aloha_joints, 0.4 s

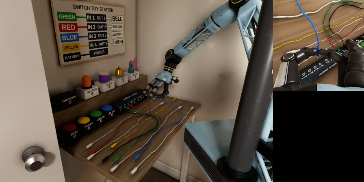R joints 24 46 42 103 -4 48 -104, 666 184 88, -20 41 -89, -41 79 46, 3, tips 0 -16 160, 30 94 176, 0 11 160, -30 95 177. Torso joints 439. Base. Camera -346 504 528, 92 -17 -35, -18 -98 0
[0.426, 0.806, 0.740, 1.796, -0.075, 0.838, -1.818, 0.02, 0.000, -0.016, 0.160, 0.030, 0.094, 0.176, 0.000, 0.011, 0.160, -0.030, 0.095, 0.177, 0.439, 0.000, 0.000, 0.000]

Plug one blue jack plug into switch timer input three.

[0.278, 0.940, 0.771, 1.648, -0.105, 0.968, -1.915, 0.00, 0.000, 0.010, 0.139, 0.030, 0.094, 0.176, 0.000, -0.025, 0.130, -0.030, 0.094, 0.177, 0.438, 0.000, 0.000, 0.000]
